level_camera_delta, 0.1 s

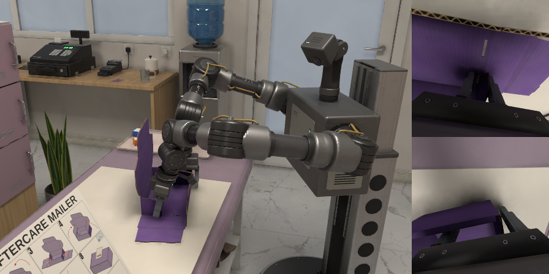R -75 716 1377, 2 100 5, 100 -2 -4, 84. L -151 710 1178, -24 97 1, -9 -1 -100, 29. Base. Camera 736, 0 36 93, 100 -1 0

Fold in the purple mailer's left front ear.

R495512505502501498502 L502498505499516501511 B500500500
